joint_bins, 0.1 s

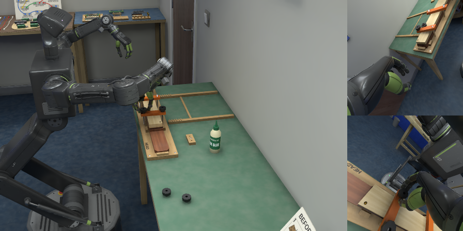R joints 100 32 -96 85 130 -112 -123, 404 -160 104, 0 1 -100, -100 -4 0, 28, tips 15 23 124, 24 66 125, 6 67 125, -10 40 66, -21 39 59. L joints 124 97 -100 106 108 -80 -23, 371 440 152, 0 0 -100, -82 57 0, 26, tips 15 -26 124, 24 -67 126, 6 -67 126, -10 -40 66, -21 -39 59. Torso joints 337. Base. Camera 235 -1685 916, 17 86 -48, 98 -20 0

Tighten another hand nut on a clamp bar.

129 139 127 132 136 147 159 30 128 132 127 127 126 127 128 127 127 128 128 127 128 128 126 128 128 128 128 128 128 128 71 128 128 128 128 128 128 128 128 128 128 128 128 128 128 128 128 128 128 128
